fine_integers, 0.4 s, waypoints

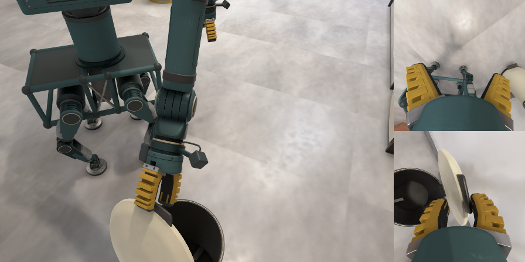R 111 -750 587, -41 -61 -68, -65 -33 68, 42. L 461 -59 551, 0 0 -100, 0 -100 0, 87. Camera 109 -1012 1055, 21 65 -73, 95 -31 0
11112,-75012,58658,20647,-10686,-1109,4185,46089,-5903,55059,31415,2,4,8695

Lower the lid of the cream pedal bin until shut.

19597,-69034,50472,20322,-7026,-136,4006,46102,-5900,55033,31415,5,0,8714
